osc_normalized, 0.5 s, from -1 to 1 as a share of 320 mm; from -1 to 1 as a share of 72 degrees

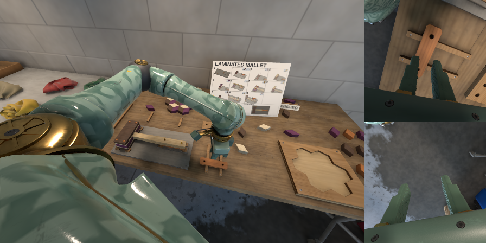R 372 -416 147, 0 0 -100, 100 0 0, 48. L 398 138 98, 0 1 -100, 79 61 0, 20. Base. Camera 119 53 554, 52 46 -72, 67 -75 0

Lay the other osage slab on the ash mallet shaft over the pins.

[0.000, -0.001, -0.001, 0.000, 0.000, 0.000, 0.13, 0.005, -0.035, -0.052, -0.001, -0.001, -0.094, 0.64, 0.000, 0.000, 0.000]
